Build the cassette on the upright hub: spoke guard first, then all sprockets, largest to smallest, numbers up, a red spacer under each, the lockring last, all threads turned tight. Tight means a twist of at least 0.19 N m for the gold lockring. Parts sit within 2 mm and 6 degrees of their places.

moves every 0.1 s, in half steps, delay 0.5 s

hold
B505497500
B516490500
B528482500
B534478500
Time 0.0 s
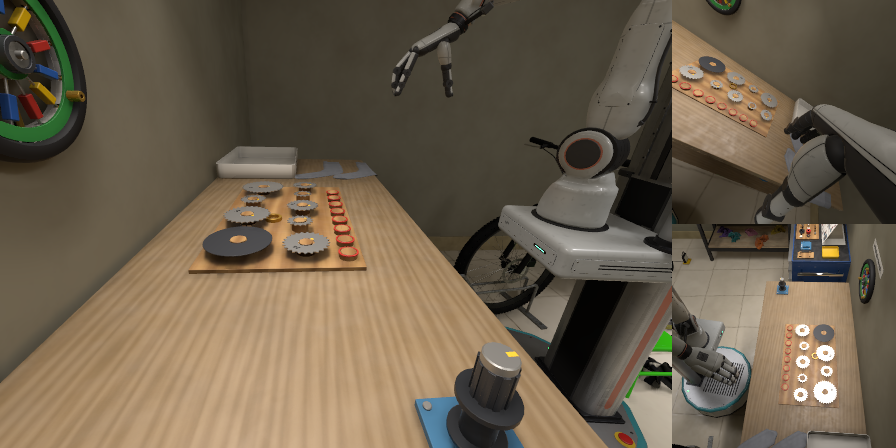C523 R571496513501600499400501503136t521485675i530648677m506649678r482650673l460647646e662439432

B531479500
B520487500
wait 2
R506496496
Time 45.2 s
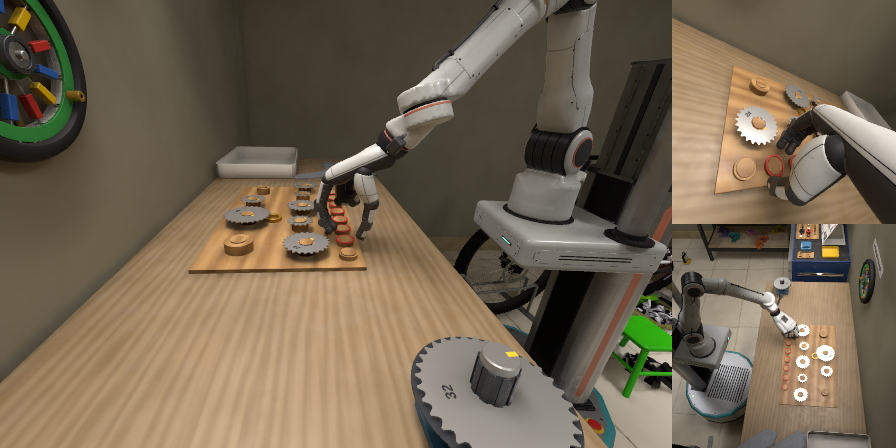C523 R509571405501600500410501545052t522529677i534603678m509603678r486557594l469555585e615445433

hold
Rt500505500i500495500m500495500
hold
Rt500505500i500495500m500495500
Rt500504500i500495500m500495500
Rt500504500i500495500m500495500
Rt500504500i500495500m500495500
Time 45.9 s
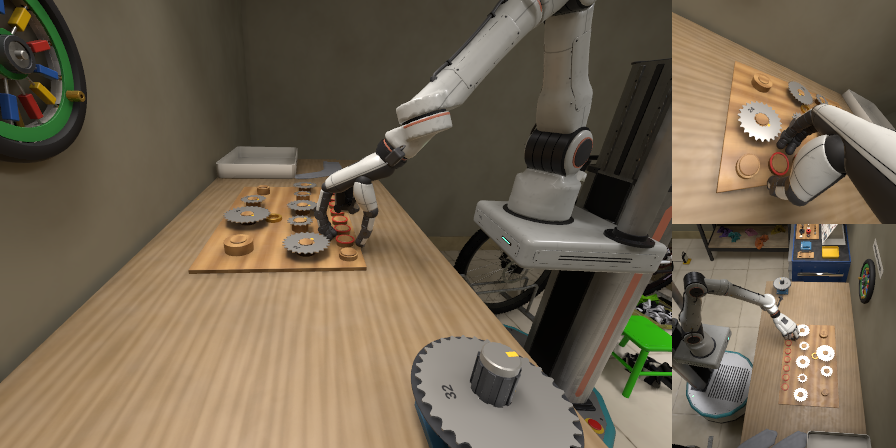C523 R509574404501600500410500545052t522529677i534603678m509603678r486557594l469555585e613446431

Rt499500500i500495500m500499500
Rt500503499i500499499m500499499r500500499l501500499
Rt500508498i499498499m500498499r500500496l501501497
Rt501508498l501501496
R501492503t501506499r500500496l501500496
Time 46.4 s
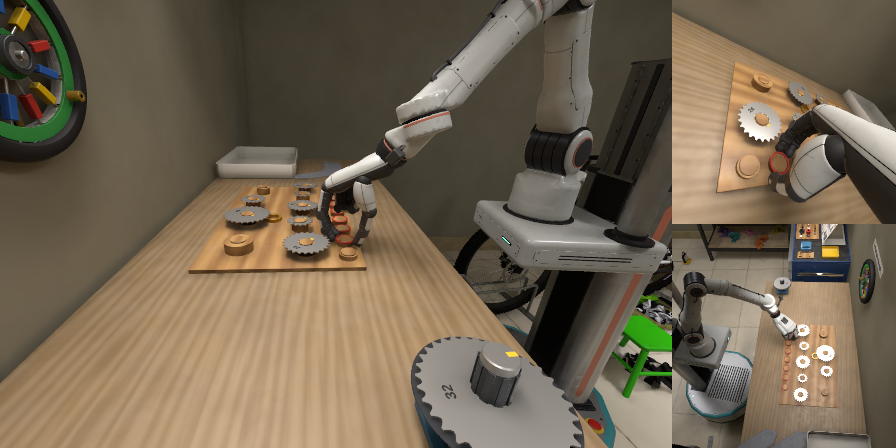C523 R509574404501600500410500545038t522536677i534595678m509595678r486557594l469555585e613446431

R501480503r500500496l500500496
R503462499500496500500m500497499r500500496
R504442495500492500500t500505499r499501496l500501497
R509436476500488500500r499501497l500501497
R519436447500484500500t500506499i500497499r499501497
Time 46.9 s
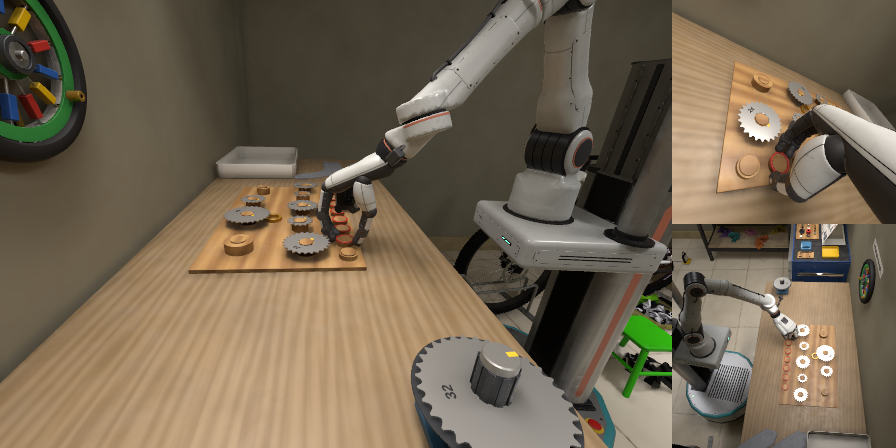C523 R509574404501600500410500545035t521537676i533594678m509594678r486557591l470556582e613446431

R524448421500480500500i500496499r500501497l500501497
R528464409500478500500t500507499m500496499
R529476401498476499500r500502497l500501498
R529482401498476499500l500501498
R529482401498476499500
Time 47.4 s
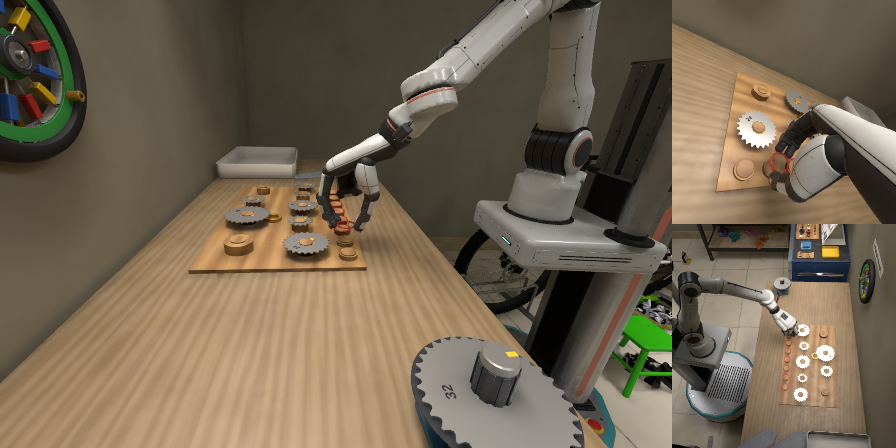C523 R509563402500600500408500540035t522537676i533594678m509594678r486558585l469557577e619443434

R531482402498476499500r500502498
R530482399498474499500
R529482401498474499500
R529482401498474499500
R529482401496474498500
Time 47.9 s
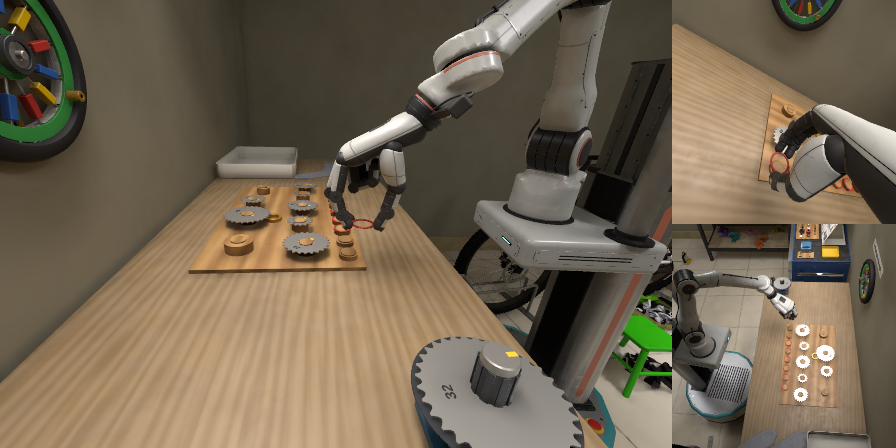C523 R516553377500600501402499520035t521537677i534593678m509594678r486560581l469559573e623443431

R530482399496474498500
R528482403498476499500
R528482403497476501500
R528484403497476501500
R528486403498478499500
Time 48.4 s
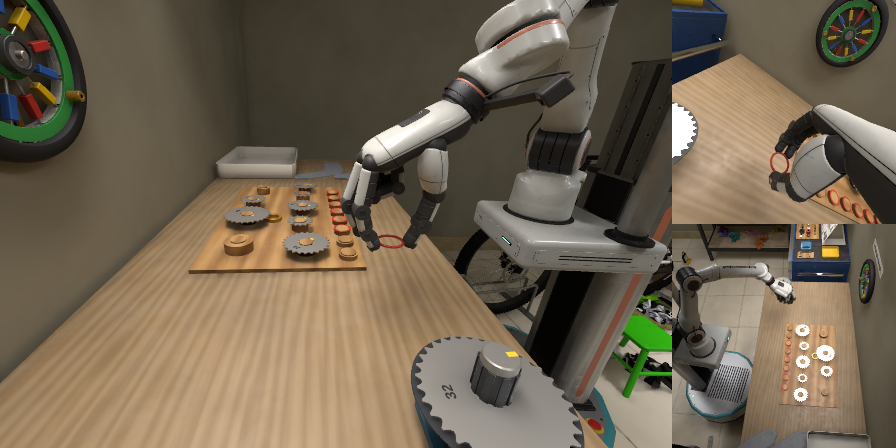C523 R523549350500600502400500497035t521537677i534593678m509594678r486561579l468559572e622444424

R528492403496478498500
R526500413496480498500
R521506428497482501500t502507499
R514514451497488501500
R508518475
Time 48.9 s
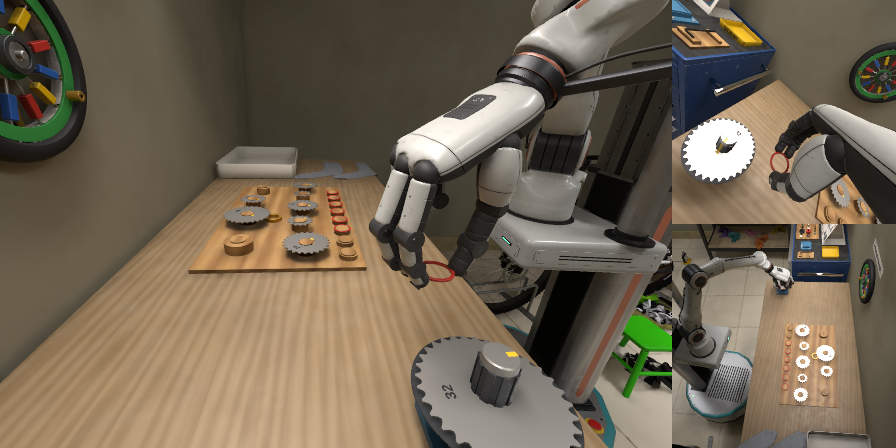C523 R531544322500600502404500473035t521537677i534593678m509594678r486561579l468559572e620448415

R502516492
R500506500
hold
hold
hold
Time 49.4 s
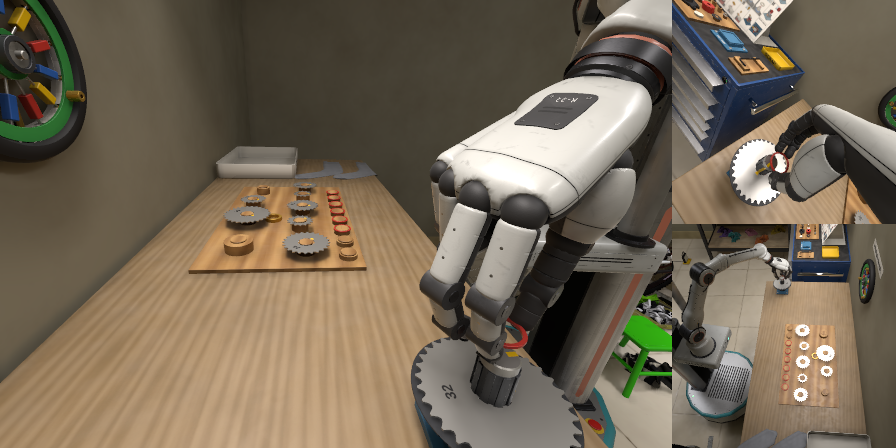C523 R537545300500600502410501457035t522537677i534593678m509594678r486561579l468559572e617455404

R502504501
R502508501
R501512503t500507498
R501512503
hold
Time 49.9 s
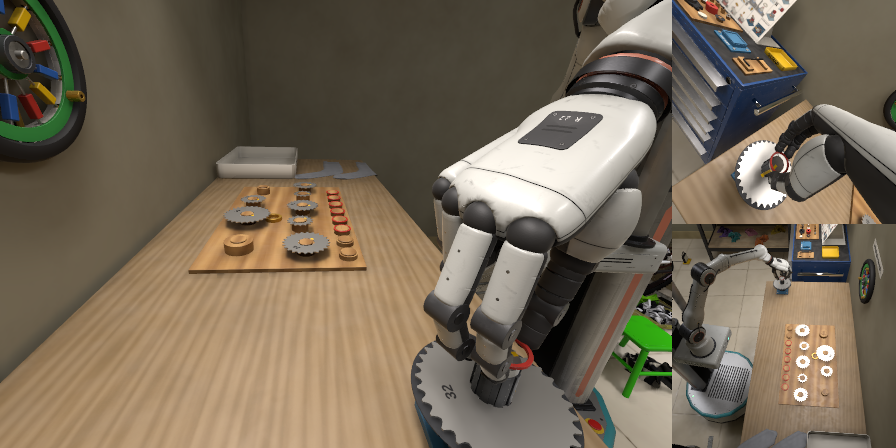C523 R537547299500600501410500457035t523537677i534593678m509594678r486561579l468559572e617455403

hold
hold
R501506503
R504514502
R504518502
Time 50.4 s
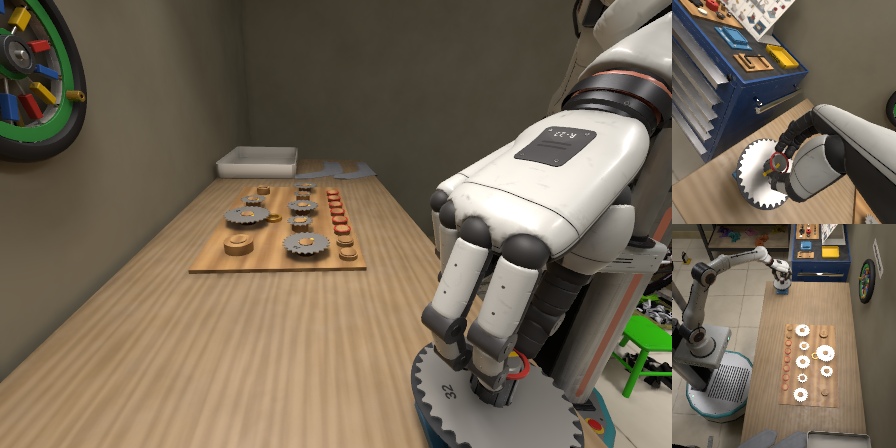C523 R537550299500600501410500457035t522537676i534593678m509594678r486561579l468559572e616456402

R502516501t500505499i499498499m500498499
R501516503t500502500i500499500m500499500
R501514503t500499500i500501500m500501500
R501508503t500499500i500501500m500501500
R501504503t500498500i500502500m500502500
Rt500498500i500502500m500502500
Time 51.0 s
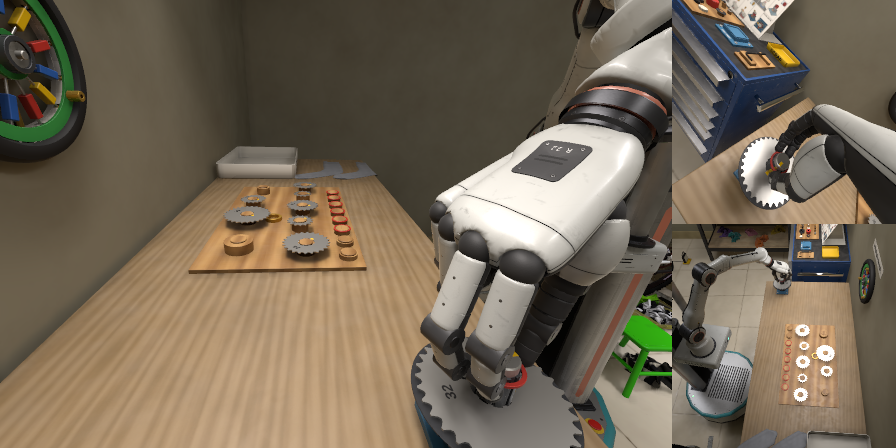C523 R537553299500600501410500457035t522537676i534593678m509594678r486561579l468559572e616456402

R502498501502500501500t500494500i500506500m500507500r500499502l500499502
Rt500488500i500512500m500511500
Rt500485500i500516500m500515500r500497508l501498507
R501498503t500483500i500517500m500517500r500498505l501499504
Rt499483500i500517500m500517500r500498509l501498508
